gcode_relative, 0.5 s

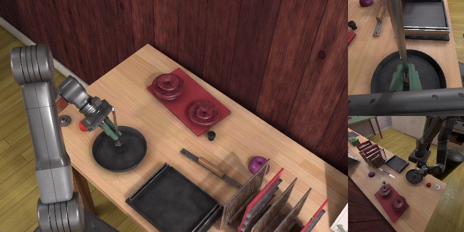R 422 102 102, 3 -77 -64, -100 -4 0, 9. Base. Camera -244 -587 1420, 51 34 -79, 56 -83 0

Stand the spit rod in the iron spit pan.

G91 G1 X0.3 Y0.5 Z-8.0 A0.0 B0.0 C0.0 S0.0
